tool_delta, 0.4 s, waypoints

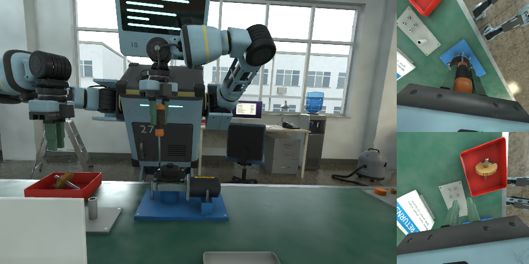R -388 132 542, 0 100 -1, -3 1 100, 19. L -122 63 633, 0 100 0, 72 0 70, 29. Base. Camera 318, 1 15 99, 100 -4 0

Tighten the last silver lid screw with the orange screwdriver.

R500500499 L500500509500500500472 B500500500
